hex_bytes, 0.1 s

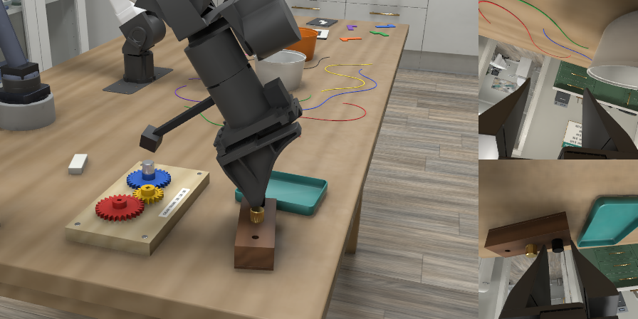R 25 347 672, 50 86 -5, 11 -1 99, 34. L 70 292 1175, 74 56 -35, 35 12 93, 75. Camera 394, 1 41 91, 100 -2 0

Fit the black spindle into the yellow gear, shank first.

8047F9803800800800C3E800800800800800800000
